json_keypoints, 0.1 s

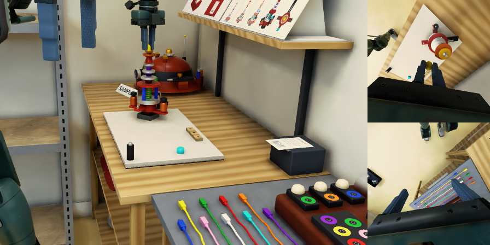R 381 -169 1176, 0 0 -100, 0 100 0, 110. L 257 668 1050, 1 0 -100, 59 80 0, 17. Base. Camera 659 -739 1273, -18 93 -32, 98 20 4
{"right": {"points": [381.1, -168.8, 1296.1, 381.0, -233.8, 1176.1, 381.1, -103.8, 1176.1]}, "left": {"points": [256.2, 668.2, 1170.2, 267.8, 682.9, 1050.3, 245.9, 653.2, 1050.2]}, "base": [0.0, 0.0, 0.000]}

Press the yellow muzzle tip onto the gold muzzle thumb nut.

{"left": {"points": [255.3, 695.4, 1193.3, 262.6, 708.2, 1073.3, 248.3, 682.9, 1073.3]}, "base": [-0.1, 0.1, 0.000]}
